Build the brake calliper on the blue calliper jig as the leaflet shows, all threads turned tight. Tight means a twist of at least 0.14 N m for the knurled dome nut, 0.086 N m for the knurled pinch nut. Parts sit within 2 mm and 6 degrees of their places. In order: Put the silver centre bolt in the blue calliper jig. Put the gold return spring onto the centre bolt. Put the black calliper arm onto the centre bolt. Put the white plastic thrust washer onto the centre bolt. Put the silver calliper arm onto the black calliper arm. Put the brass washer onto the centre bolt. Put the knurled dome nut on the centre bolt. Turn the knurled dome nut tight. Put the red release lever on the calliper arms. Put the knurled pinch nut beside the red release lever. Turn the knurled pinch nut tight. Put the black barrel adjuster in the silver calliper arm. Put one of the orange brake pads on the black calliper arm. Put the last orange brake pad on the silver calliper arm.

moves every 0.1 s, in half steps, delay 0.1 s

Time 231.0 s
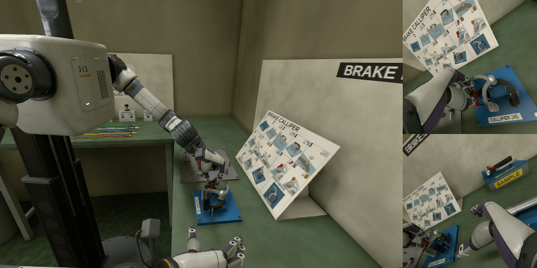C522 R509597327524536590597500474096t515488623i521606624m504606625r487607622l472604602e392575290 L512601387500600500406500467011t514468625i524443626m506442626r490459566l479460559e463569457

L500502504500610502500t501490497i499502498m500503498r500500497l500500497
L500500502500614502500i499504499
L498500502498612500500t500492498i499505499m500503499r500500497e513454589
L500498502498614500500t499492498i499507498m500504499r500500497l501499498
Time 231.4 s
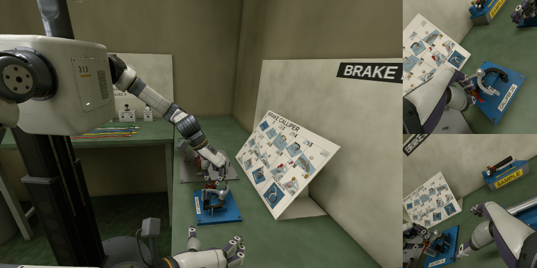C522 R509597327524536590597500474096t515488623i521606624m504606625r487607622l472604602e392575290 L512602387499600501408499539008t516465624i524441625m506442625r490460563l479460556e465564474

L502500502498606502500l501499498
L502500502498602502500r500500497l500499498
L502500502498596502500i498506498m500504498l500500498
L504500502498594502500r500499497l500500498e529458490
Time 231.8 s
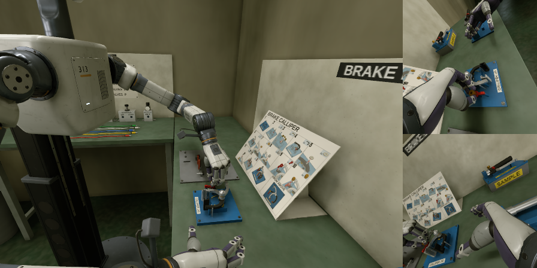C522 R509597327524536590597500474096t515488623i521606624m504606625r487607622l472604602e392575290 L512602387500600501457499590008t516465624i525442625m506442625r490460560l479459554e469553484

L504500502498592502500
L504498502498596500500r500499498l500499498
L502500500498602502500
L502500500500608502500t498492497r499499499
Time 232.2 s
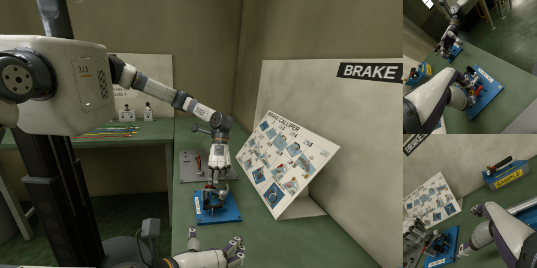C522 R509597327524536590597500474096t515488623i521606624m504606625r487607622l472604602e392575290 L512602387500600500520500598008t516465624i524441625m506442625r490459557l479459552e474547479

L500500498500608502500e530468392
L500498498500592502500
L500498500500574500500t499494498i499505498m500503499r500499499
L500500500500566500500t499495499i499504499
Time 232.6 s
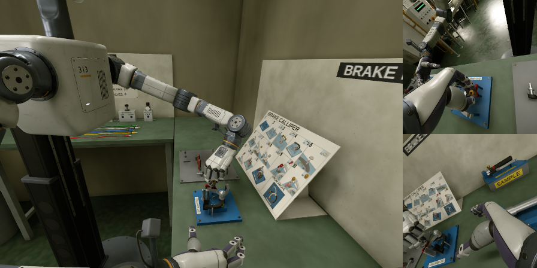C522 R509597327524536590597500474096t515488623i521606624m504606625r487607622l472604602e392575290 L512602387499600500577501564008t514465624i524442625m506442625r490458556l478458551e480543460

L500500500500564500500
L500498498500564500500i499503499e501464418
L500500498500562500500
L502500498500562500500
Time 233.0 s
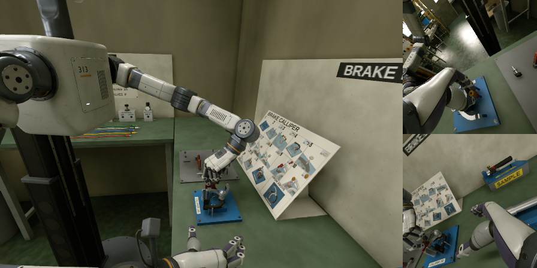C522 R509597327524536590597500474096t515488623i521606624m504606625r487607622l472604602e392575290 L512602387499600500597501525009t514466624i523442625m506442625r490457556l478458551e480538444

L500500498500558500500
L500498498502536500500t500493498i500504499
L498500500502516500500t500492497i499505498
Lt499493498
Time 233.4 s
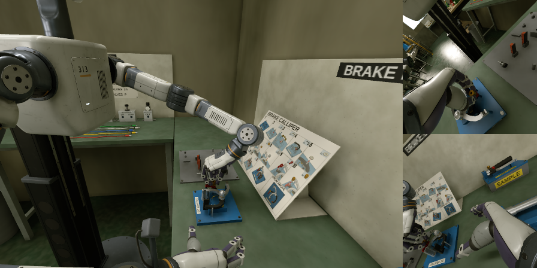C522 R509597327524536590597500474096t515488623i521606624m504606625r487607622l472604602e392575290 L513602387499600500600501493008t514465624i524442625m506442625r490457556l478458551e478534430

Lt499495498i499504499m500502499
hold
Lt500497499i500502499m500501499
Lt500499500i500500499m500501500
Lt500501500i500498500m500498500
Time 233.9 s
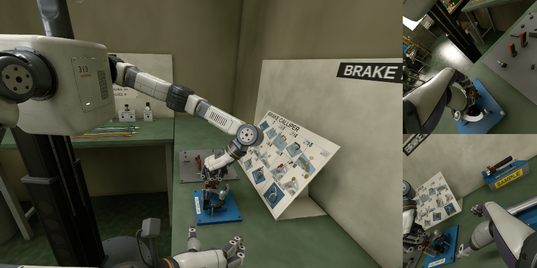C522 R509597327524536590597500474096t515488623i521606624m504606625r487607622l472604602e392575290 L512602387499600501600501492009t514466624i524442625m506442625r490457556l478458551e478534429

Lt500503500i500496500m500496500
Lt500503500m500496500
hold
Li500498500m500497500r500502503l501502502
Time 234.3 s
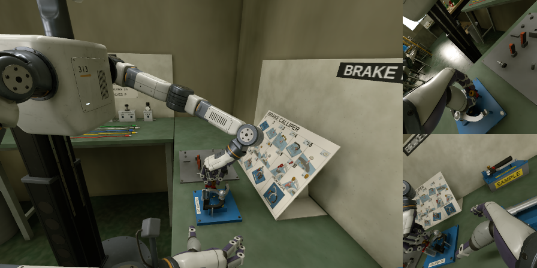C522 R509597327524536590597500474096t515488623i521606624m504606625r487607622l472604602e392575290 L512602387499600501600501492014t514468624i524439625m506440625r490457556l478458551e478534429

Lm500498500r500502506l501502505
L502500500500484498500t501501500r500502506l500501504
L502500500500444498500r500500503l500501503e518510575
L502502502500406500500i500499500r500500502l500500502
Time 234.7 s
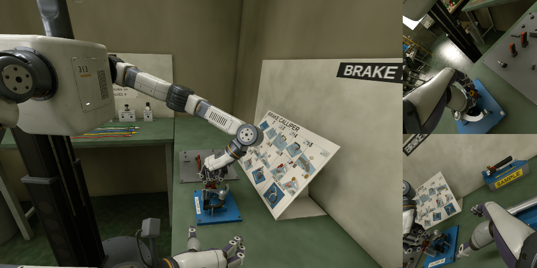C522 R509597327524536590597500474096t515488623i521606624m504606625r487607622l472604602e392575290 L512602387499600501600501496018t514470624i524437625m506436625r490460561l479460555e478534431

L500500506500388500500r500500502e515528647
L500500506498384500500r500501503l500500502
L498498502498384500500r500500502
L498498500498386500500r500500502l500500502e482518629
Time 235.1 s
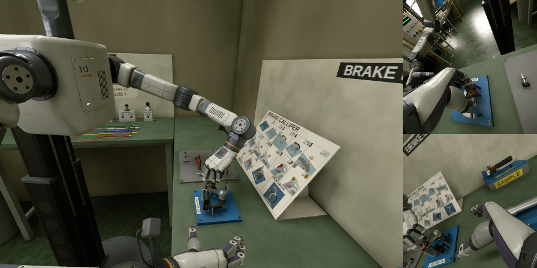C522 R509597327524536590597500474096t515488623i521606624m504606625r487607622l472604602e392575290 L513602387500600502585499552019t515470624i524436625m506436625r490460563l478460557e481539456

L496498500498388500500
L496498500498402500500
L496498500496440500500
hold
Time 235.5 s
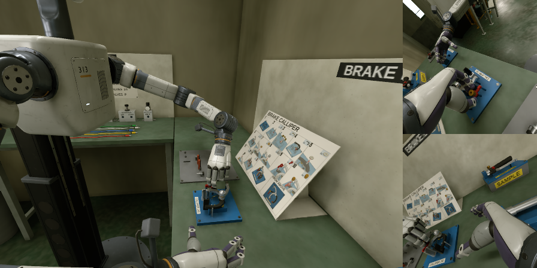C522 R509597327524536590597500474096t515488623i521606624m504606625r487607622l472604602e392575290 L512602388499600501518499598019t515470624i524436625m506436625r490460566l478461559e477541478

hold
L502502498500500500500t500496500i500504500m500504500
hold
L500500500i500504500m500504500
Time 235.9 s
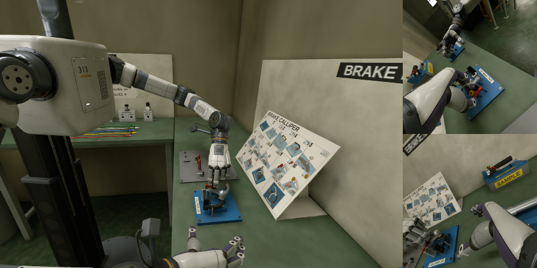C522 R509597327524536590597500474096t515488623i521606624m504606625r487607622l472604602e392575290 L512602387499600500507500600018t515470624i524436625m506437625r490460566l478461559e477542481

Lt500497500i500504500m500504500
Lt500497500i500504500m500499500
Lt500499500i500504500m500499500
Lt500497499i499501499m500502499
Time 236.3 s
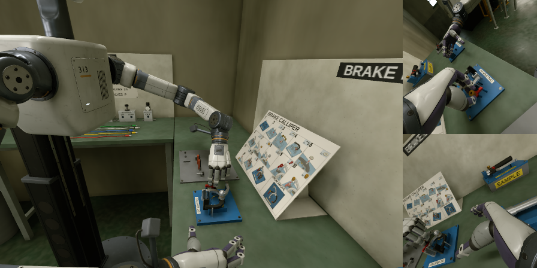C522 R509597327524536590597500474096t515488623i521606624m504606625r487607622l472604602e392575290 L512602387499600500507500600011t515466624i524441625m506440625r490460566l478461559e477542481

Lt501490497i499504498m500506498r500500498l501500498
L500500500500506500500t501489497r500500497
L502500500500532500500t501488496i499505498m500506498l501500497
L502500500500558500500t501488496i498506498m499507497r500500497
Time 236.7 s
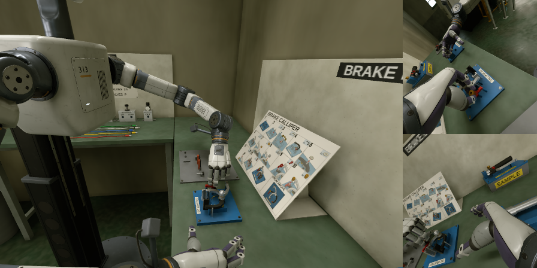C522 R509597327524536590597500474096t515488623i521606624m504606625r487607622l472604602e392575290 L512602387499600500511500599008t515464624i524442625m506441625r490460564l479461557e477542481

L502500498500572500500r500500497l500500498e516494437
L500500498500576500500t500489496l500500498
L500500498500576500500m500506498r500500497l500499498
L500500498500576500500t499487496i499508498l500499498
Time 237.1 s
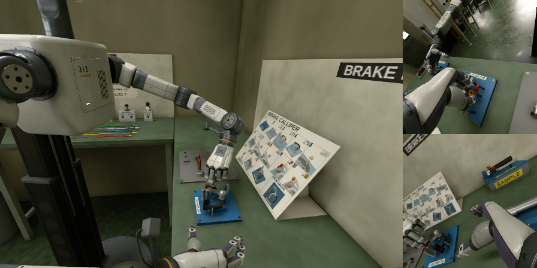C522 R509597327524536590597500474096t515488623i521606624m504606625r487607622l472604602e392575290 L512602387500600500551500586007t516464624i523441625m505442625r490460561l479460555e479541470

L500500498500576500500t499485494i499508497m500507497r500499497l500499498
L500500498500576500500t499483494i499509497l500499498
L500500498502576500500l500499498
L500500498502576498500r500499499
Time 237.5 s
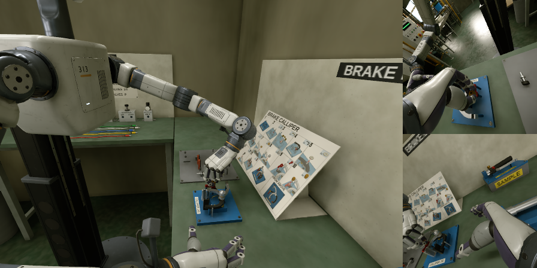C522 R509597327524536590597500474096t515488623i521606624m504606625r487607622l472604602e392575290 L512602387499600499587501549007t517464624i524442625m505442625r490459558l478459552e481539452

L500500498500576498500
L500500498500568500500
L500500500502544500500t497483493r499499499
hold
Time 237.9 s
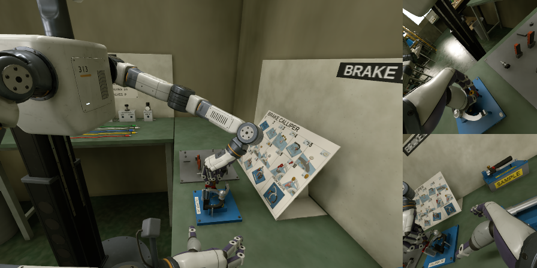C522 R509597327524536590597500474096t515488623i521606624m504606625r487607622l472604602e392575290 L513602387499600499600501496006t519464624i524441625m505444624r490458557l478458551e479535433

L500500502t493484493i498510496r499499499
hold
Lt495485495
Lt496493498i499505499m501502499
Lt501500500i500499500m500499500
